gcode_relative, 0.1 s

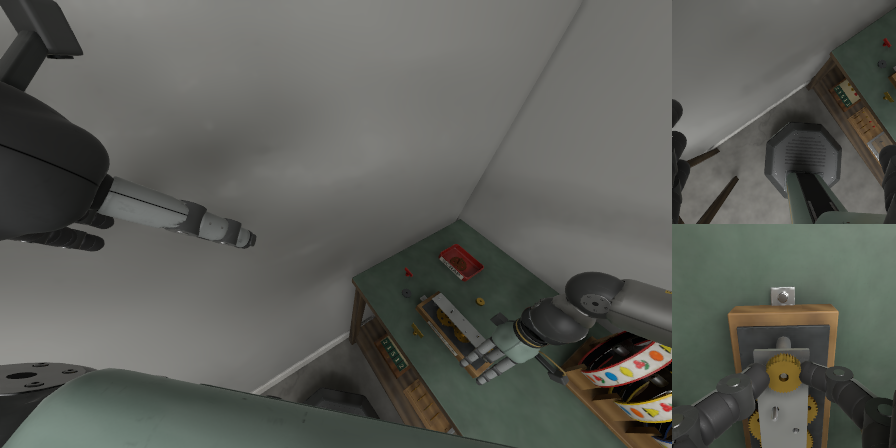R 341 -370 93, 0 1 -100, -67 74 0, 17, tips 0 -18 144, 23 85 143, 0 17 146, -23 88 140. L 244 193 594, 42 0 -91, 0 -100 0, 126, tips 0 76 145, 23 -74 147, 0 -74 147, -23 -74 147. Base. Camera 131 11 752, 66 10 -74, 15 -99 0

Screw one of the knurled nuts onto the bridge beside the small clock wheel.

T1 G91 G1 X0.0 Y0.0 Z0.0 A0.0 B0.0 C-11.8 S2.6
